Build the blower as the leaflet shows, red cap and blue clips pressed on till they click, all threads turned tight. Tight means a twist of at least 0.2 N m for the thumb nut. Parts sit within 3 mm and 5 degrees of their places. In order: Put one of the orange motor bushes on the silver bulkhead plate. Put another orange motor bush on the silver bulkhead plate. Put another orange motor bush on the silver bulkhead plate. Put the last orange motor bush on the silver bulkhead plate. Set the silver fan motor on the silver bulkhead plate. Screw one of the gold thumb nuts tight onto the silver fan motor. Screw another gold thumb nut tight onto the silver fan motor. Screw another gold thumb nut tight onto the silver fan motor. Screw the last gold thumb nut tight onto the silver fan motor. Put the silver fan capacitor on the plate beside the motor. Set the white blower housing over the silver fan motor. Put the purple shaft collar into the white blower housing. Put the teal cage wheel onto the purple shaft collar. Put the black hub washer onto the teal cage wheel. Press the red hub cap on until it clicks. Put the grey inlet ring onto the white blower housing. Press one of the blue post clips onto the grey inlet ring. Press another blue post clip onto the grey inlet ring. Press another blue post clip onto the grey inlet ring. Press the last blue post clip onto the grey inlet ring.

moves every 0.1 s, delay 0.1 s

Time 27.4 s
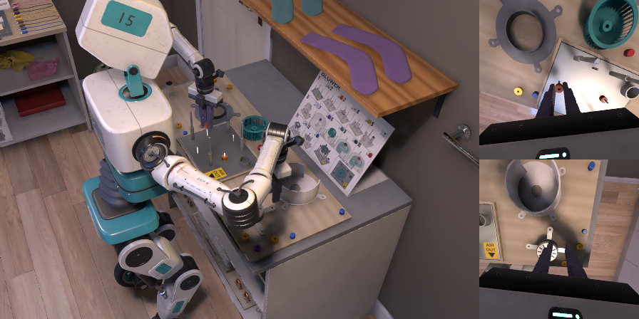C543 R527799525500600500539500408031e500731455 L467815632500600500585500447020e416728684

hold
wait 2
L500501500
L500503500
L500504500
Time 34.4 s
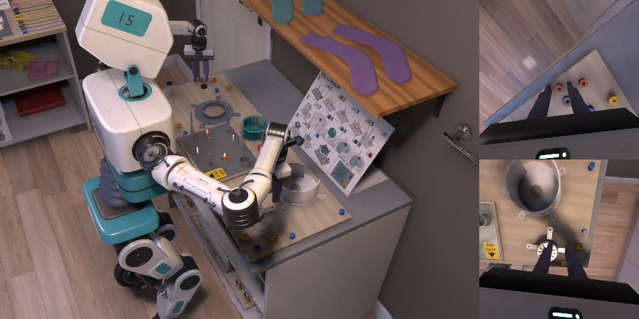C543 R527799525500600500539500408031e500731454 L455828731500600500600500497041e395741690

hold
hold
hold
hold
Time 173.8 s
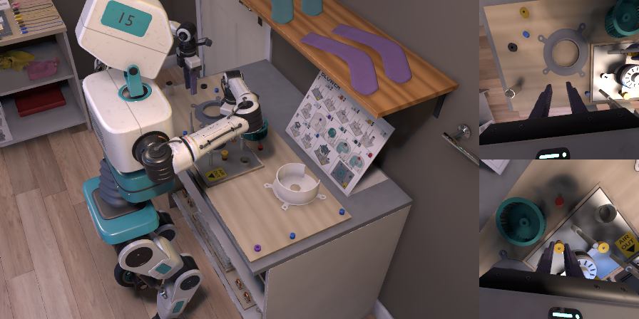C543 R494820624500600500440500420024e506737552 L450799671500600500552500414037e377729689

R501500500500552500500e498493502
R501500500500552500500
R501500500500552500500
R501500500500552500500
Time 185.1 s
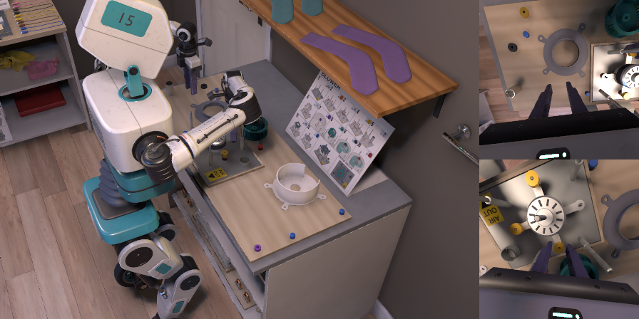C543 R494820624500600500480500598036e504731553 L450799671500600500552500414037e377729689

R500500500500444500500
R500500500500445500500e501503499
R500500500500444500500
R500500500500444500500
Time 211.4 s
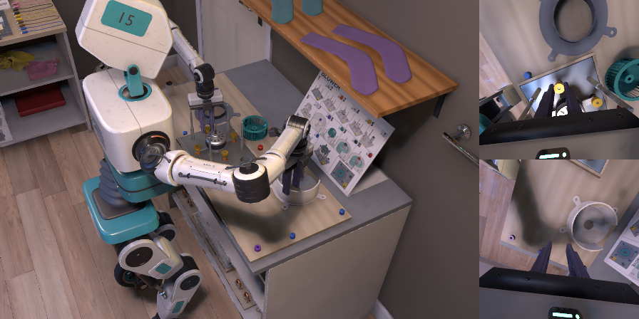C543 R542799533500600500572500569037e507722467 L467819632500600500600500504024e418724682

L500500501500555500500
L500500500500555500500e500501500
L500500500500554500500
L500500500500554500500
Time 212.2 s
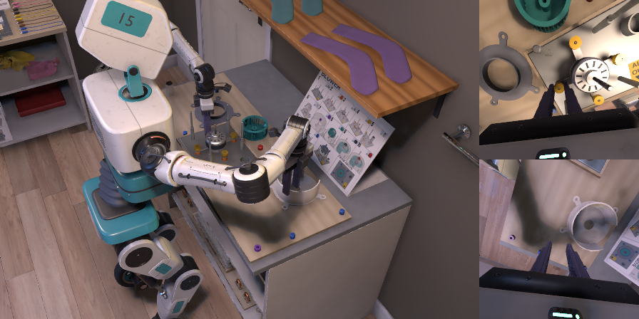C543 R542799533500600500572500569037e507722467 L467819632500600500507500400024e418725682

L500500500500553500500
L500500500500536500500
L500500500500514500500
hold
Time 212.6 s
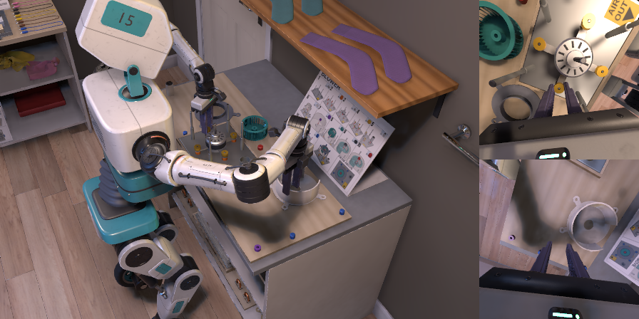C543 R542799533500600500572500569037e507722467 L467819632500600500446500416024e418726682

hold
L500500500500500500512
hold
hold
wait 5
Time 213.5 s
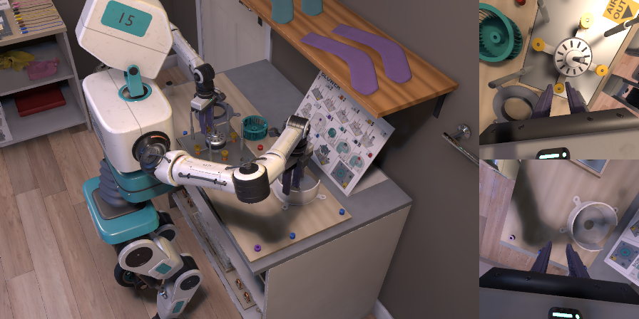C543 R542799533500600500572500569037e507722467 L467819632500600500446500416036e418726682

L500500500500491500500
L500500500500470500500e500496499
L500500500500452500500
L500500500500445500500
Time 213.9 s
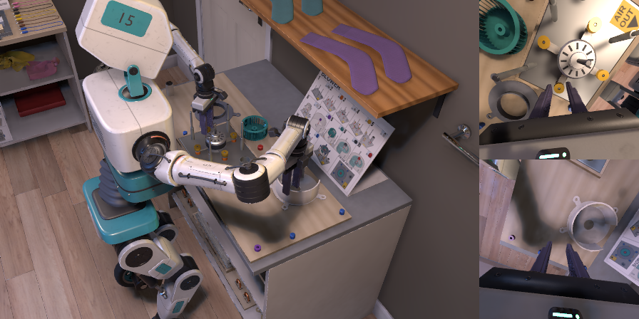C543 R542799533500600500572500569037e507722467 L467820632500600500464500407036e418726682

L500500500500444500500e501498499
L500500500500444500500
L500500500500444500500
L500500500500444500500e500496499
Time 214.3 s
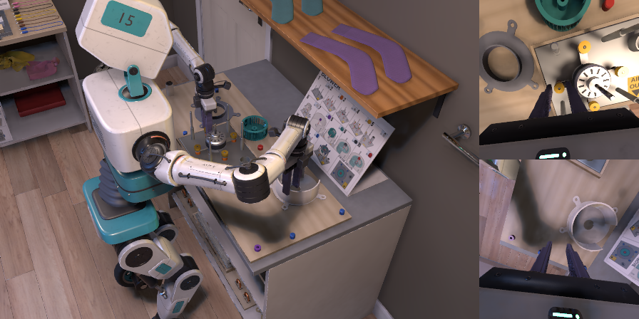C543 R542799533500600500572500569037e507722467 L467819632500600500555500416036e418725682

L500500500500444500500
L500500500500445499500
L500500500500445499500e500497499
L500500500500444500500
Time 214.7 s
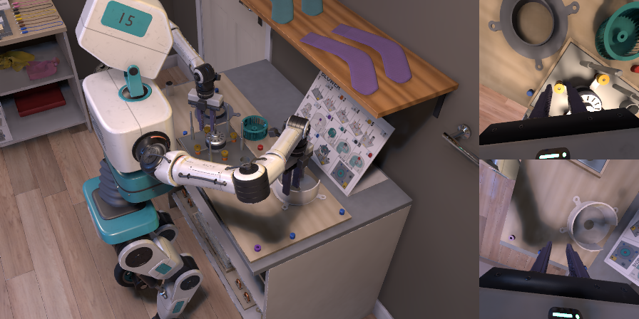C543 R542799533500600500572500569037e507722467 L467820632500600500599500485036e418723682

L500500500500444500500
L500500500500444500500e500496499
L500500500500444500500
L501500500500444500500
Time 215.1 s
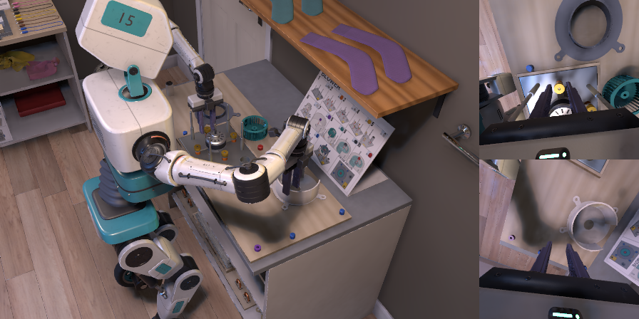C543 R542799533500600500572500569037e507722467 L467819632500600500576500564036e418722681

L500500500500444500500e500496499
L500500500500444499500
L500500500500444499500
L500500500500444500500e501495498
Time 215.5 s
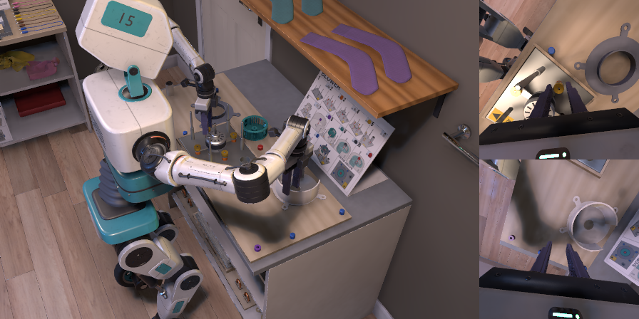C543 R542799533500600500572500569037e507722467 L467820632500600500502500600036e418721681

L500500500500445500500
L500500500500445500500
L500500500500444500500e501495498
L500500500500444500500
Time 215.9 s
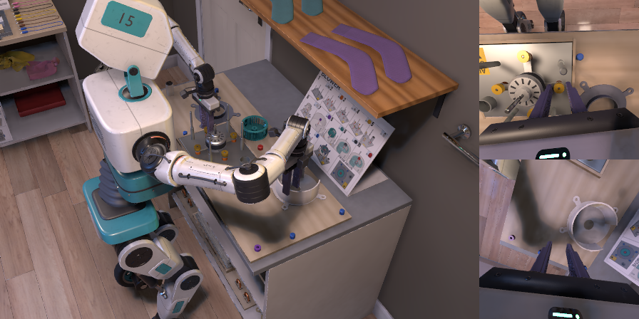C543 R542799533500600500572500569037e507722467 L467820632500600500427500568036e419719680

L500500500500444500500
L499500500500444500500e502494497
L500500500500453500500
L500500500500475500500
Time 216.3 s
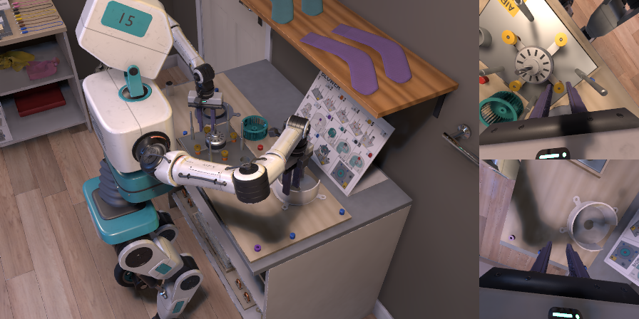C543 R542799533500600500572500569037e507722467 L467820633500600500400500501036e419717679

L500500500
L500500500500499500500
hold
hold
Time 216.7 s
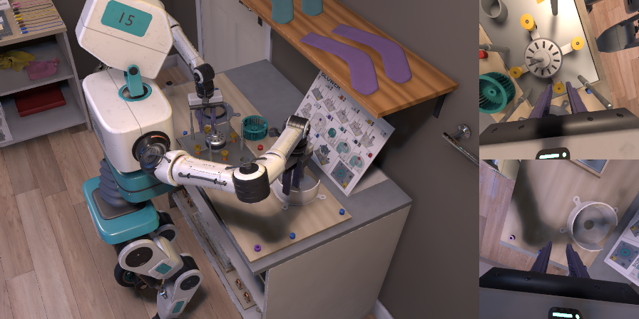C543 R542799533500600500572500569037e507722467 L467820632500600500402500478036e419717679

L500500500500501500464
hold
L500500500500500500500
hold
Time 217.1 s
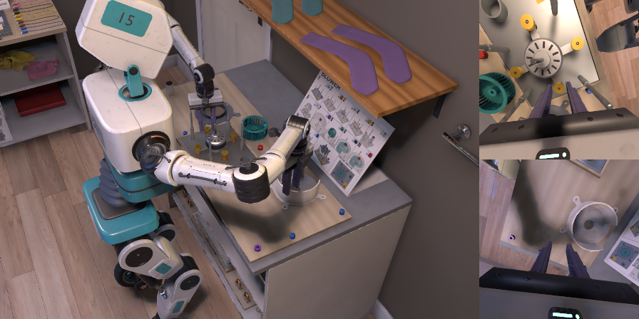C543 R542799533500600500572500569037e507722467 L467820632500600500402500479036e419717679

hold
hold
L500500500500508500500
L500500500500528500500
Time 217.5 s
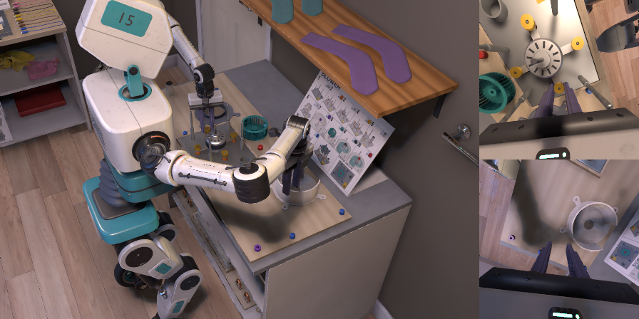C543 R542799533500600500572500569037e507722467 L467820632500600500402500480024e419717679

L500500500500545500500
L500500500500551500500e499503501
L500500500500552500500
L500500500500552500500
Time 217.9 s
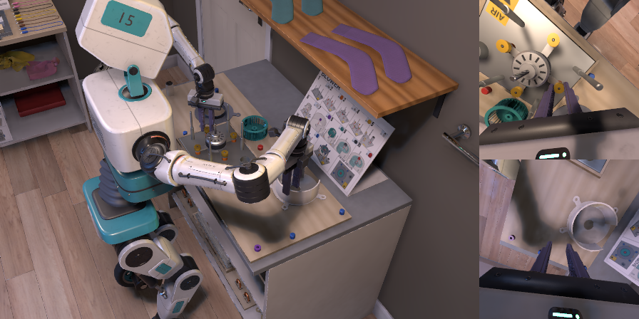C543 R542799533500600500572500569037e507722467 L467820632500600500410500544024e419719680

L500500500500552500500e500502501
L500500500500552500500
L500500500500552500500
L500500500500552500500
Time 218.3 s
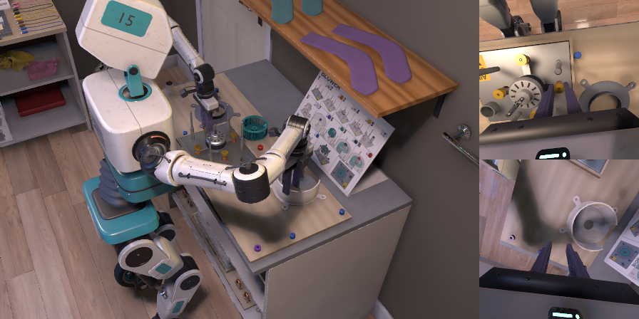C543 R542799533500600500572500569037e507722467 L467820632500600500468500595024e419721680

L500500500500551500500e499502501
L500500500500551500500
L500500500500552500500
L500500500500552500500e500502501
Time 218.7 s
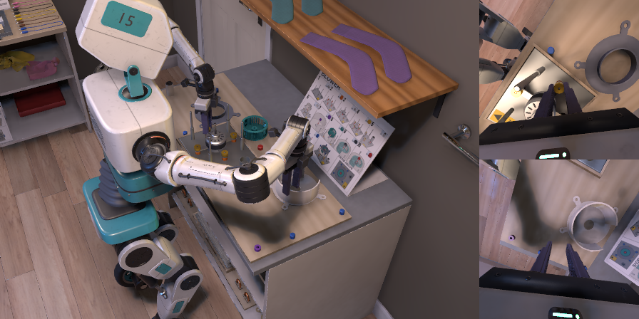C543 R542799533500600500572500569037e507722467 L467820632500600500544500590024e418722681

L500500501500552500500
L500500501500552500500
L500500501500552500500e499502501
L500500501500552500500
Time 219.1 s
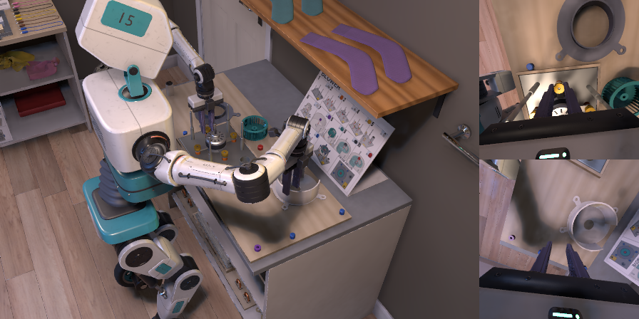C543 R542799533500600500572500569037e507722467 L467820632500600500595500532024e418723681

L500500501500552500500
L500500501500552500500e500501500
L500500501500552500500
L500500501500552500500
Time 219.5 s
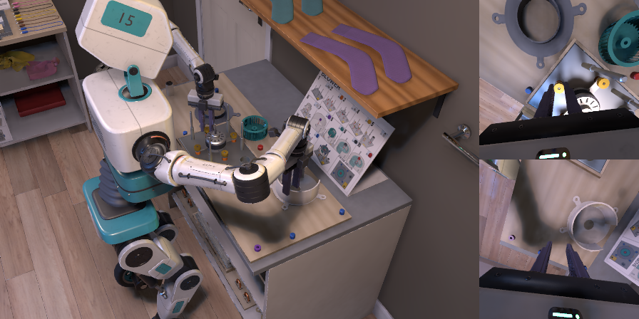C543 R542799533500600500572500569037e507722467 L467820632500600500594500465024e418724682

L500500501500552500500
L500500501500552500500e500500500
L500500501500551500500
L500500500500551500500
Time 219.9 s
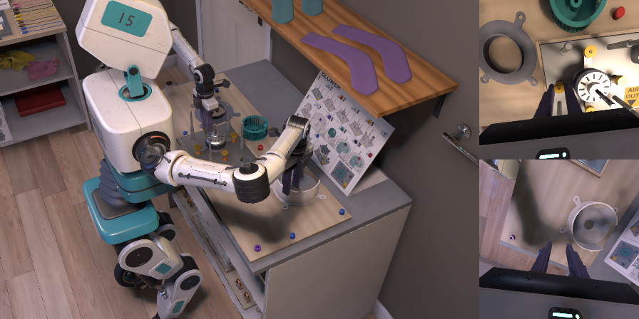C543 R542799533500600500572500569037e507722467 L467820632500600500532500405024e418725682

L500500500500552500500e500501500
L500500500500552500500
L500500500500544500500
L500500500500524500500
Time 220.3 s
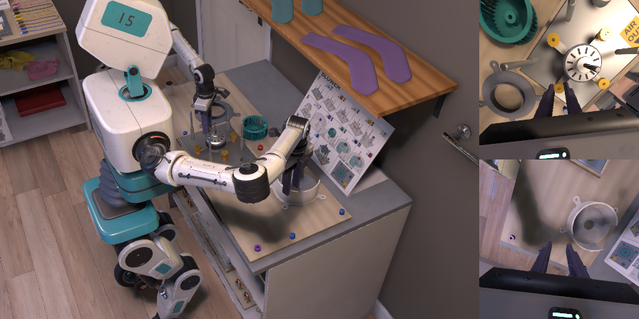C543 R542799533500600500572500569037e507722467 L467820632500600500457500410024e418726682

hold
hold
L500500500500500500512
hold
hold
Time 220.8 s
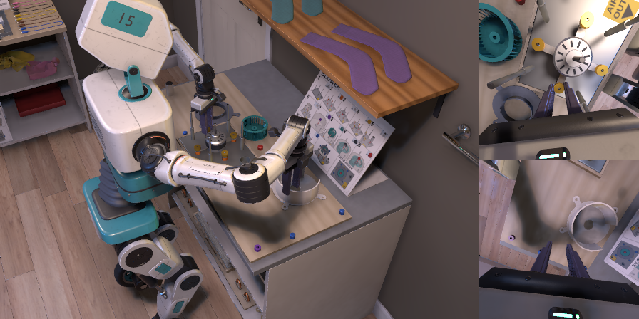C543 R542799533500600500572500569037e507722467 L467820632500600500446500416024e418727682

hold
hold
hold
L500500500500498500500
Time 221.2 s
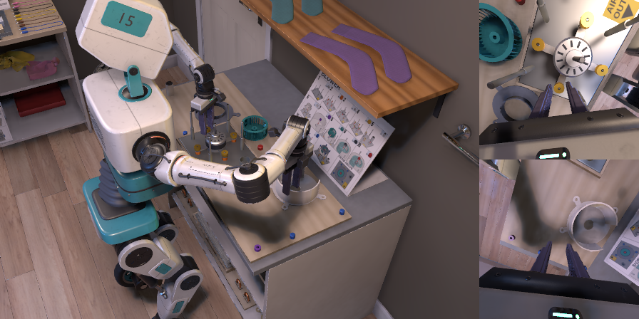C543 R542799533500600500572500569037e507722467 L467820632500600500446500416036e418727682

L500500500500481500500
L500500500500459500500e501497499
L500500500500447500500
L500500500500445500500e500496499
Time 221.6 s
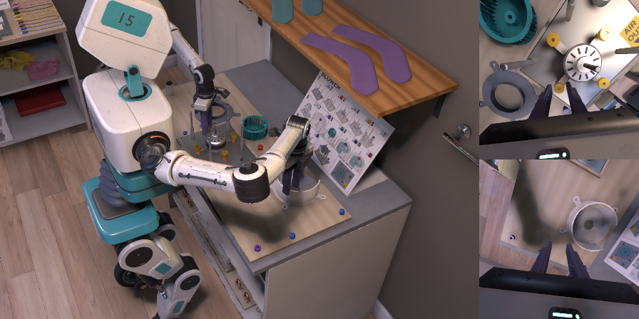C543 R542799533500600500572500569037e507722467 L467820632500600500494500400036e418726682

L500500500500444500500
L500500500500444500500
L500500500500444500500e501498499
L500500500500444500500
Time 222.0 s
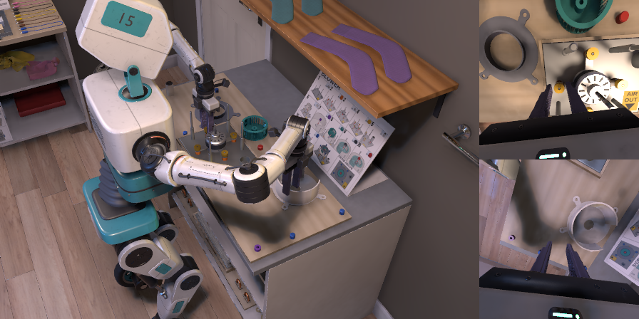C543 R542799533500600500572500569037e507722467 L467820632500600500563500422036e418725682

L501500500500444499500e500496499
L500500500500444499500
L500499500500445500500
L500500500500445500500e500495499
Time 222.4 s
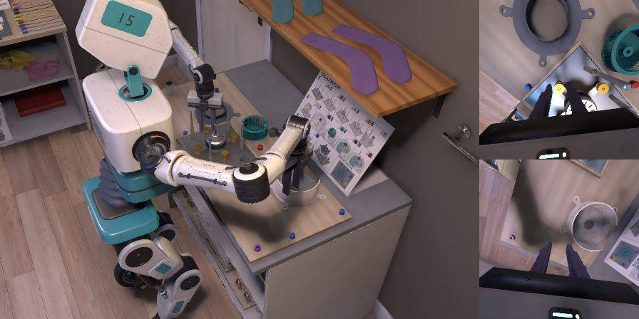C543 R542799533500600500572500569037e507722467 L467820632500600500600500496036e418724682

L500501500500444500500
L500500500500444500500
L500499500500444500500
L500500500500444500500e500495499
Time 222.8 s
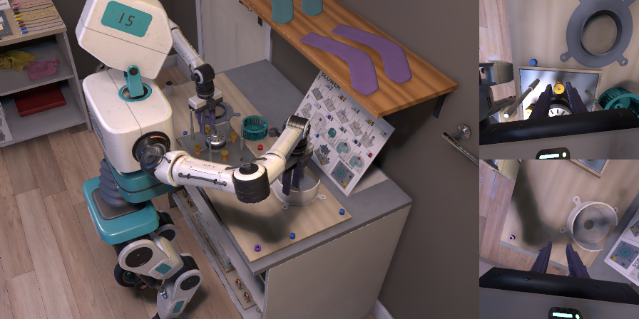C543 R542799533500600500572500569037e507722467 L467820632500600500561500579036e418723681

L500500500500444499500
L500500500500444499500
L500500500500444500500e502497498
L500500500500444500500
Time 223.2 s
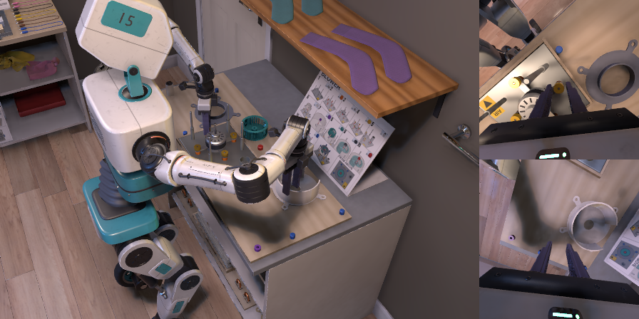C543 R542799533500600500572500569037e507722467 L467820632500600500492500600036e418721681

L500500500500444500500e501495498
L500500500500445500500
L500500500500445500500
L500500500500444500500e501496498
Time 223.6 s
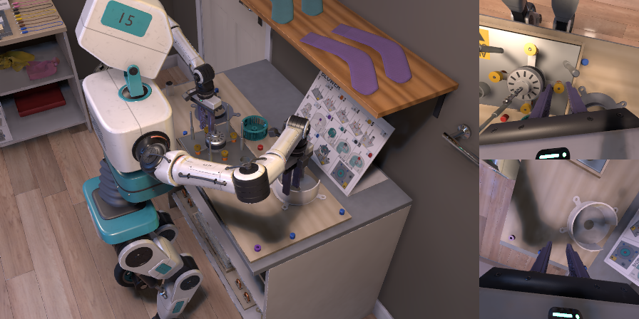C543 R542799533500600500572500569037e507722467 L467820632500600500420500560036e419720680

L500500500500444500500
L500500500500446500500e501493497
L500500500500463500500
L500500499500485500500
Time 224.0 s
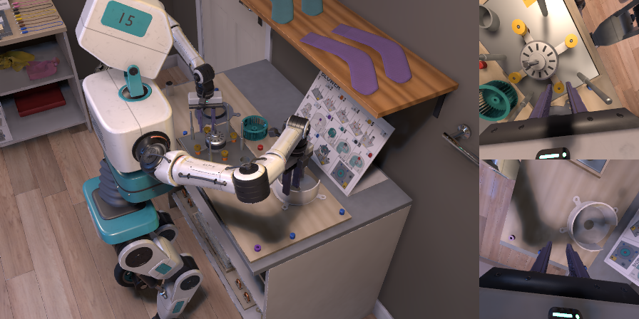C543 R542799533500600500572500569037e507722467 L467820632500600500402500481036e419717679

L500500500
hold
L500500500500500500464
L500500500
hold
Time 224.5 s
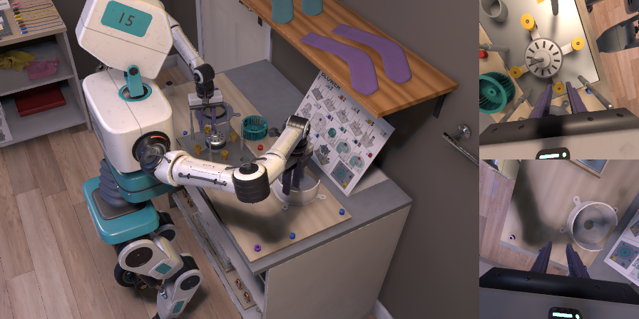C543 R542799533500600500572500569037e507722467 L467820632500600500402500478036e419717679

hold
hold
hold
L500500500500502500500
L500500500500518500500
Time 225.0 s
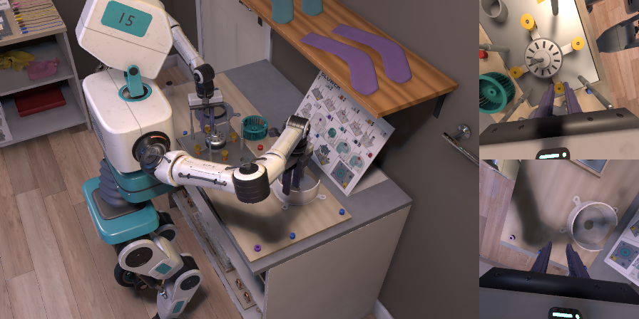C543 R542799533500600500572500569037e507722467 L467820632500600500402500479024e419717679

L500500500500538500500
L500500500500549500500
L500500500500552500500e500503501
L500500500500552500500
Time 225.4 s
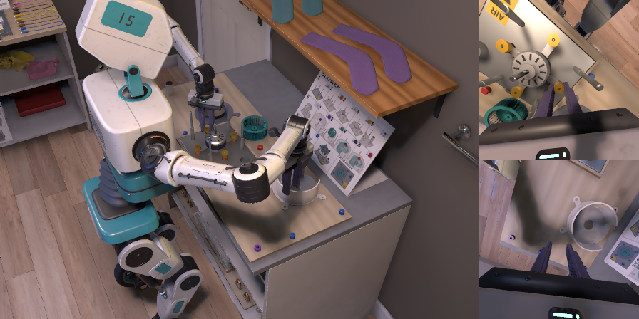C543 R542799533500600500572500569037e507722467 L467820632500600500410500544024e419719680

L500500500500552500500
L500500500500552500500
L500500500500552500500e500501500
L500500500500552500500
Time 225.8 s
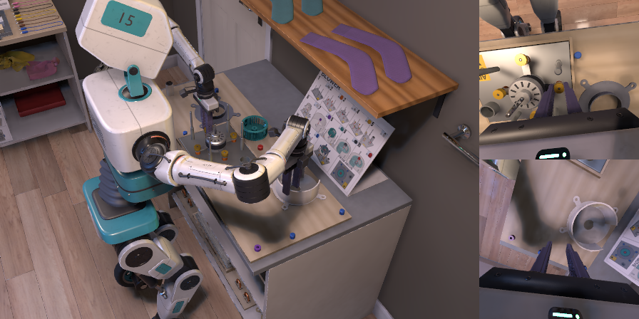C543 R542799533500600500572500569037e507722467 L467820632500600500468500595024e419721680

L500500500500552500500
L500500500500552500500
L500500500500552500500e499500501
L500500500500551500500
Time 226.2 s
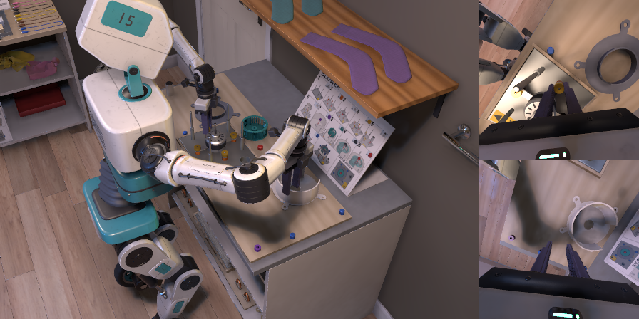C543 R542799533500600500572500569037e507722467 L467820632500600500545500590024e418722681

L500500500500551500500
L500500500500552500500
L500500500500552500500e499500501
L500500501500552500500
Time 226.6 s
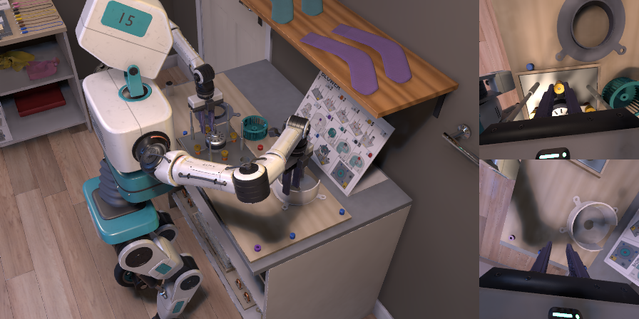C543 R542799533500600500572500569037e507722467 L467820632500600500595500532024e418723681

L500500501500552500500
L500500501500552500500
L500500500500552500500e500501500
L500500500500552500500
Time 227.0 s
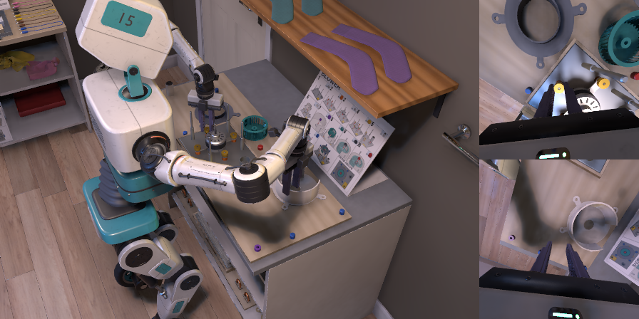C543 R542799533500600500572500569037e507722467 L467820632500600500590500456024e418724682

L500500501500552500500
L500500501500552500500e499500501
L500500501500552500500
L500500500500552500500
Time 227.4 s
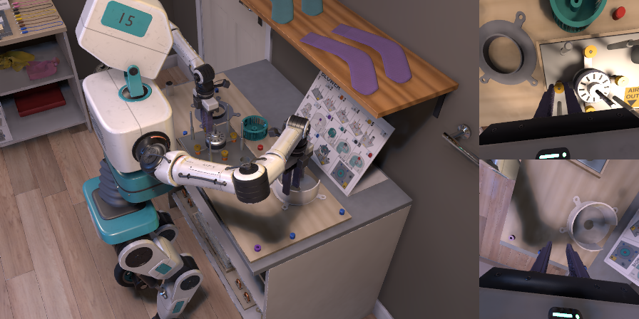C543 R542799533500600500572500569037e507722467 L467820632500600500532500405024e418725682

L500500500500552500500
L500500500500552500500e500500500
L500500500500550500500
L500500500500534500500
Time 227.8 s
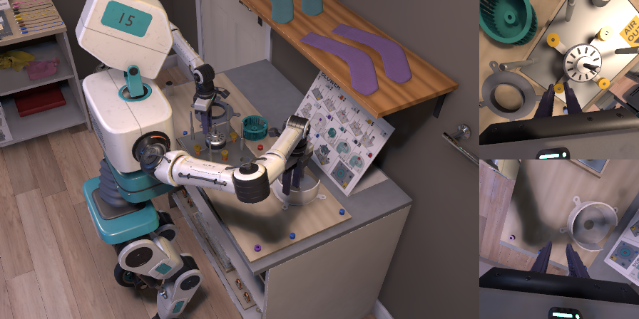C543 R542799533500600500572500569037e507722467 L467820632500600500456500410024e418726682

L500500500500514500500
hold
hold
L500500500500499500512
hold
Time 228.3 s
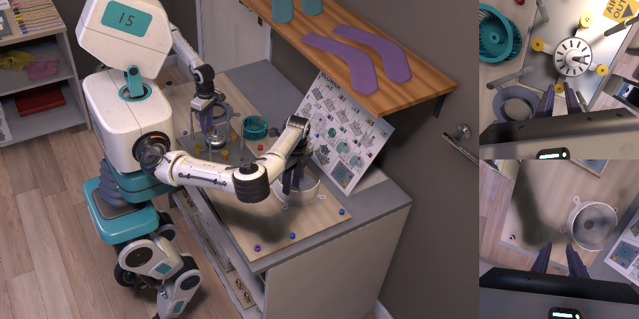C543 R542799533500600500572500569037e507722467 L467820632500600500446500416024e418726682

hold
hold
hold
hold
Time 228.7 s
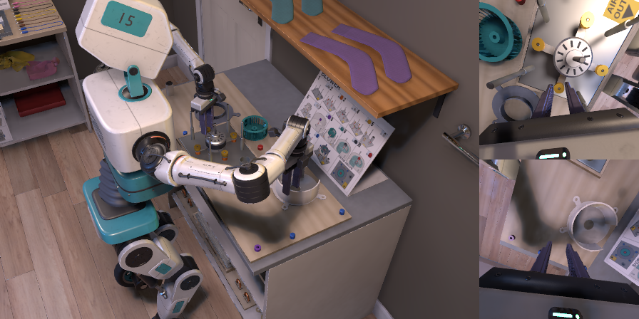C543 R542799533500600500572500569037e507722467 L467820632500600500446500416036e418726682

L500500500500499500500
L500500500500481500500
L500500500500459500500e501497499
L500500500500447500500
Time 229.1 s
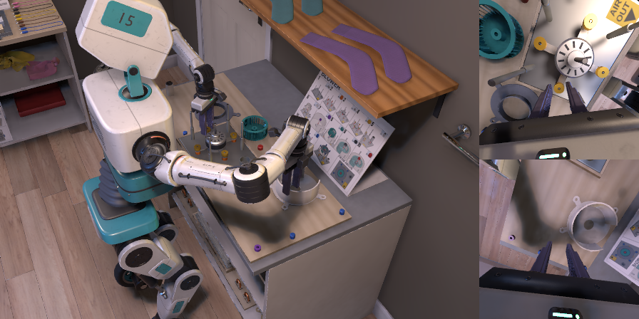C543 R542799533500600500572500569037e507722467 L467820632500600500464500407036e418726682

L500500500500444500500
L500500500500444500500e500497499
L500500500500444500500
L500500500500444500500
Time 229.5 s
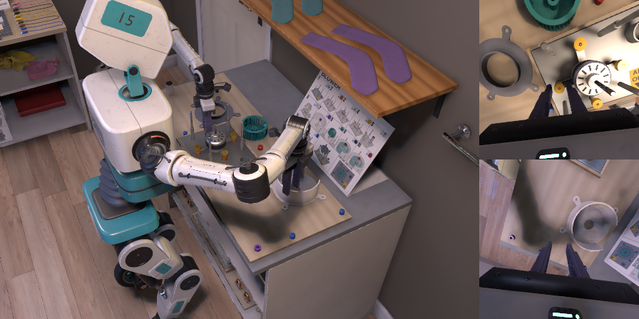C543 R542799533500600500572500569037e507722467 L467820632500600500536500407036e418725682

L500500500500445500500e501498499
L500500500500445500500
L500500500500444500500e500496499
L500500500500444499500
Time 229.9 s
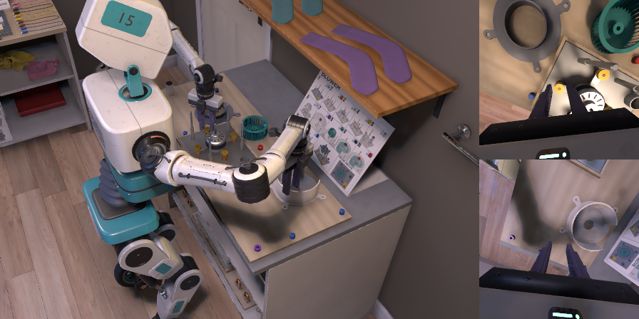C543 R542799533500600500572500569037e507722467 L467820632500600500597500475036e418724682

L500500500500444499500
L500500500500444500500e501496499
L500500500500444500500
L501500500500444500500
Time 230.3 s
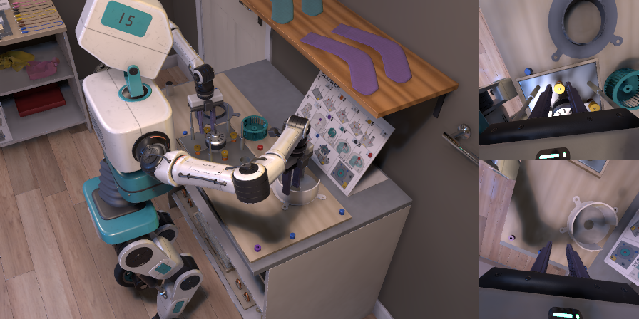C543 R542799533500600500572500569037e507722467 L467820632500600500583500556036e419723681

L500500500500444500500e500497499
L500500500500444500500
L500500500500445500500e500496499
L500500500500445500500
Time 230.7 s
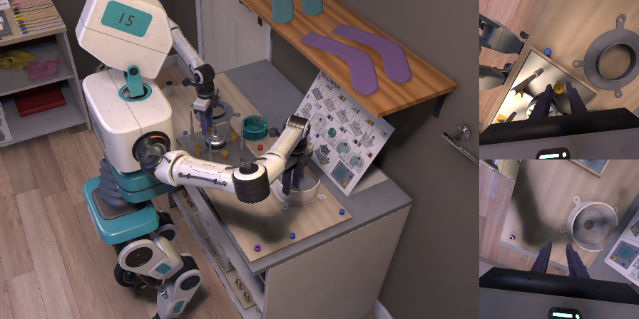C543 R542799533500600500572500569037e507722467 L467820632500600500513500599036e419722681

L500500500500444499500
L500500500500444499500e501494497
L500500500500444500500
L500500500500444500500
